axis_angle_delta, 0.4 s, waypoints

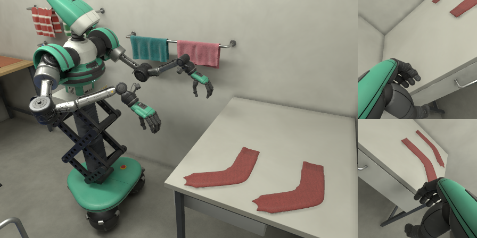R 568 -224 320, 9 -1 -100, 100 0 9, 50, tips 15 14 124, 21 79 126, 4 79 125, -13 80 122, -28 82 110. L 688 170 329, 5 1 -100, -100 1 -5, 50, tips 15 -14 124, 21 -79 125, 4 -79 125, -12 -80 122, -27 -82 110. Base. Camera 1115 -1149 976, -35 79 -50, 92 38 -4

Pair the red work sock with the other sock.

right position: 0.0 0.0 0.0; gripper: 5.0; thumb: 0.0 0.0 0.0; index: 0.0 0.0 0.0; middle: 0.0 0.0 0.0; ring: 0.0 0.0 0.0; little: 0.0 0.0 0.0
left position: 0.0 0.0 0.0; rotation: 0.06 -0.98 0.18 0.1; gripper: 5.0; thumb: 0.0 0.0 0.0; index: 0.0 0.0 0.0; middle: 0.0 0.0 0.0; ring: 0.0 0.0 0.0; little: 0.0 0.0 0.0
base: 1.8 -0.7 -0.1
